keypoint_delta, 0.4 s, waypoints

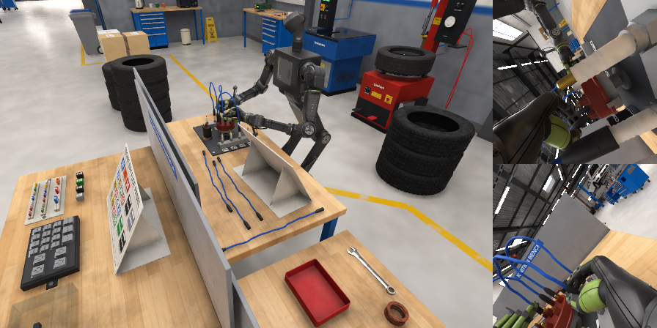R -163 752 1659, 2 -5 -100, -100 -2 -2, 10, tips 15 33 125, 25 56 125, 7 58 125, -10 43 55, -22 42 51. L -129 728 1465, -99 11 -3, 3 5 -100, 7, tips 11 -35 123, 16 -59 125, 4 -56 124, -10 -43 56, -22 -42 51. Base. Camera 1708, 0 59 81, 100 0 0

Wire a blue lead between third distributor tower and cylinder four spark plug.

R500500500490501499509502500t502520494i497491496m499490495r500500500l500500500 L503512504501501508501502494t508463481i503522491m501517490r500500500l501500501 B500500500
